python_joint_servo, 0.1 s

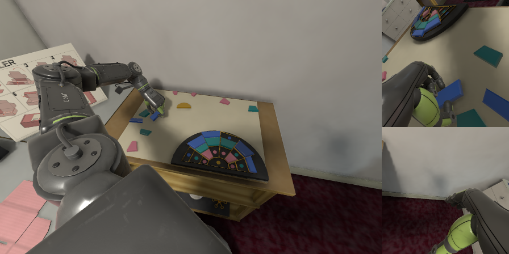R joints 76 42 -47 107 -123 103 -133, 520 -205 257, 0 0 -100, 100 0 0, 96, tips 15 -12 123, 21 106 124, 4 106 125, -13 107 122, -28 104 102. L joints 85 86 -108 67 137 -78 -110, 336 549 20, 0 0 -100, -22 98 0, 14, tips 17 -26 107, 17 -66 108, 7 -44 68, -10 -41 60, -21 -40 55. Torso joints 311. Base. Head 44 49. Camera 77 57 537, 47 46 -75, 70 -72 0
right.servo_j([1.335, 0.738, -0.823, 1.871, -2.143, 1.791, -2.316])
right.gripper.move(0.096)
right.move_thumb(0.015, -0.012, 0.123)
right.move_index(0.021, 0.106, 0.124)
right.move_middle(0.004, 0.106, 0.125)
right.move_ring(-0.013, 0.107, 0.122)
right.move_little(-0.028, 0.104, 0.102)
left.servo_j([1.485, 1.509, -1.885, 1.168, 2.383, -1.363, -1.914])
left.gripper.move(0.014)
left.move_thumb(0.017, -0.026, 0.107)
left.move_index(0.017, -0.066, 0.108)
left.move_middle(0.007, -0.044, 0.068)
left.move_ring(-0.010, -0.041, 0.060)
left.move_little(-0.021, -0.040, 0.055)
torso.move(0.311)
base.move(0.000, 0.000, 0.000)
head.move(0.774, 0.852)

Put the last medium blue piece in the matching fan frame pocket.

left.servo_j([1.509, 1.526, -1.859, 1.196, 2.354, -1.383, -1.865])
left.gripper.move(0.000)
left.move_thumb(0.017, -0.032, 0.105)
left.move_index(0.018, -0.058, 0.105)
left.move_middle(0.007, -0.044, 0.065)
left.move_ring(-0.010, -0.042, 0.057)
left.move_little(-0.021, -0.040, 0.053)
